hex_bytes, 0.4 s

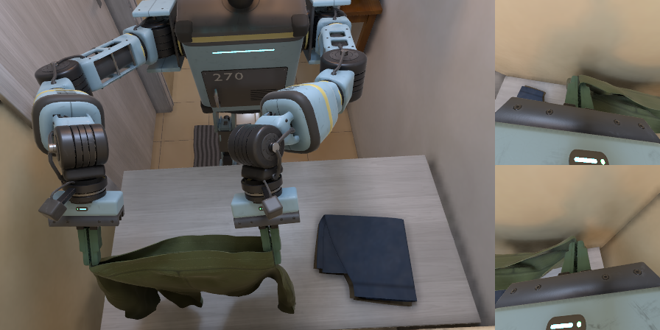R -302 597 128, -8 70 -71, -99 -16 -5, 3. L 28 605 129, 14 69 -71, -99 16 -4, 2. Base. Camera 1153, -3 89 46, 100 3 0

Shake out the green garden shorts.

9167C092A82B88B82CF6090E7C394B7EB8767D0FFF800800800
